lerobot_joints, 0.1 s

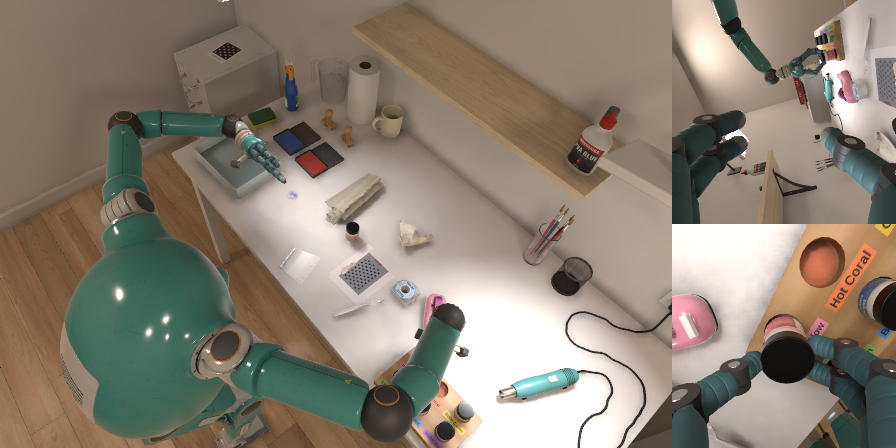R joints 126 94 -120 96 -71 68 -11, 473 -440 87, -6 3 -100, -86 -50 4, 33, tips 0 -24 144, 12 27 146, -12 26 146. L joints 58 87 -43 103 2 59 58, 466 176 258, 0 -100 0, 33 0 -94, 60, tips 0 39 146, 12 -38 146, -12 -38 147. Torso joints 401. Base. Camera 7 -601 1305, 38 42 -82, 77 -64 3
{"right_j1.pos": 125.6, "right_j2.pos": 93.9, "right_j3.pos": -119.5, "right_j4.pos": 96.4, "right_j5.pos": -70.7, "right_j6.pos": 68.5, "right_j7.pos": -11.1, "right_grip.pos": 26, "right_thumb_x.pos": 0.0, "right_thumb_y.pos": -23.7, "right_thumb_z.pos": 144.2, "right_index_x.pos": 11.5, "right_index_y.pos": 26.6, "right_index_z.pos": 146.2, "right_middle_x.pos": -11.5, "right_middle_y.pos": 25.6, "right_middle_z.pos": 146.2, "left_j1.pos": 58.5, "left_j2.pos": 87.0, "left_j3.pos": -42.8, "left_j4.pos": 102.5, "left_j5.pos": 2.2, "left_j6.pos": 59.4, "left_j7.pos": 58.3, "left_grip.pos": 47, "left_thumb_x.pos": 0.0, "left_thumb_y.pos": 38.8, "left_thumb_z.pos": 145.7, "left_index_x.pos": 11.5, "left_index_y.pos": -38.4, "left_index_z.pos": 146.3, "left_middle_x.pos": -11.5, "left_middle_y.pos": -37.7, "left_middle_z.pos": 146.9, "t1.pos": 400.6, "forward.pos": 0.0, "left.pos": 0.0, "turn_left.pos": 0.0}

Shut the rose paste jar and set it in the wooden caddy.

{"right_j1.pos": 126.7, "right_j2.pos": 94.6, "right_j3.pos": -118.6, "right_j4.pos": 96.4, "right_j5.pos": -70.5, "right_j6.pos": 70.6, "right_j7.pos": -11.2, "right_grip.pos": 14, "right_thumb_x.pos": 0.0, "right_thumb_y.pos": 5.7, "right_thumb_z.pos": 131.1, "right_index_x.pos": 11.5, "right_index_y.pos": 0.0, "right_index_z.pos": 137.1, "right_middle_x.pos": -11.5, "right_middle_y.pos": 0.4, "right_middle_z.pos": 136.8, "left_j1.pos": 58.6, "left_j2.pos": 86.8, "left_j3.pos": -42.9, "left_j4.pos": 102.5, "left_j5.pos": 2.1, "left_j6.pos": 59.4, "left_j7.pos": 58.4, "left_grip.pos": 47, "left_thumb_x.pos": 0.0, "left_thumb_y.pos": 38.7, "left_thumb_z.pos": 145.8, "left_index_x.pos": 11.5, "left_index_y.pos": -38.9, "left_index_z.pos": 146.6, "left_middle_x.pos": -11.5, "left_middle_y.pos": -37.6, "left_middle_z.pos": 146.9, "t1.pos": 400.8, "forward.pos": -0.2, "left.pos": 0.1, "turn_left.pos": 0.0}
